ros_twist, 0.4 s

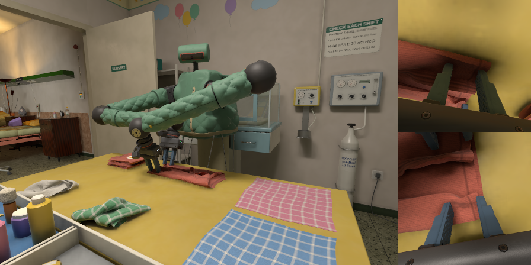R 528 213 842, 34 7 -94, 18 -98 -1, 34. L 625 230 841, -34 -7 -94, 19 -98 0, 34. Base. Camera 1159 957 1143, -75 -64 -16, -65 76 -2

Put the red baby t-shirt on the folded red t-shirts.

right_twist: {linear: {x: 0.003, y: 0.000, z: -0.011}, angular: {x: 0.00, y: 0.00, z: 0.00}}
right_gripper: {position: 0.028}
left_twist: {linear: {x: -0.006, y: -0.002, z: -0.009}, angular: {x: 0.00, y: 0.00, z: 0.00}}
left_gripper: {position: 0.027}
cmd_vel: {linear: {x: 0.000, y: 0.000}, angular: {z: 0.000}}
